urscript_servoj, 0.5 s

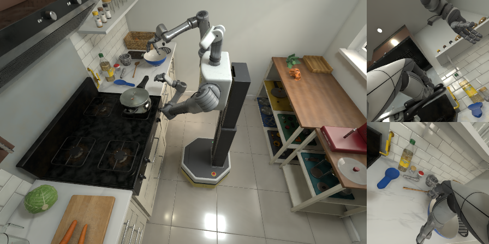R joints 70 105 -77 124 63 -59 73, 568 -519 1170, 0 0 -100, 92 -40 0, 104, tips 9 -10 133, 25 112 135, 6 113 135, -11 113 131. L joints 50 -13 -93 69 -61 -101 100, 505 -266 1064, 96 -4 -26, -26 1 -96, 0, tips 18 -44 134, 25 -55 136, 7 -54 135, -12 -55 131. Torso joints 815. Base. Camera 139 913 1935, 7 -64 -77, -99 -10 -1
servoj([1.2210, 1.8280, -1.3413, 2.1635, 1.0977, -1.0213, 1.2731]) # right
rq_move(0) # right
set_thumb([0.009, -0.010, 0.133]) # right
set_index([0.025, 0.112, 0.135]) # right
set_middle([0.006, 0.113, 0.135]) # right
set_ring([-0.011, 0.113, 0.131]) # right
servoj([0.8755, -0.2214, -1.6241, 1.2094, -1.0661, -1.7659, 1.7515]) # left
rq_move(255) # left
set_thumb([0.018, -0.044, 0.134]) # left
set_index([0.025, -0.055, 0.136]) # left
set_middle([0.007, -0.054, 0.135]) # left
set_ring([-0.012, -0.055, 0.131]) # left
set_torso([0.815])
set_base([0.000, 0.000, 0.0000])

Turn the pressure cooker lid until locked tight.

servoj([1.1070, 1.9866, -1.3867, 2.0519, 1.1433, -0.8449, 1.1838]) # right
set_thumb([0.008, -0.011, 0.133]) # right
set_thumb([0.018, -0.047, 0.133]) # left
set_index([0.024, -0.052, 0.135]) # left
set_middle([0.007, -0.053, 0.135]) # left
